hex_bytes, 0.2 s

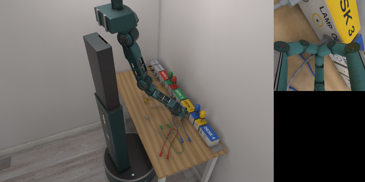R 322 1248 1097, 64 74 20, 65 -38 -66, 1, tips 0 -10 137, 4 2 135, -10 6 137. Base. Camera 1287, -3 67 74, 100 4 0

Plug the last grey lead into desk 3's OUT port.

7BA7BF7B9800800800DB0800800800800800800800800800805800802
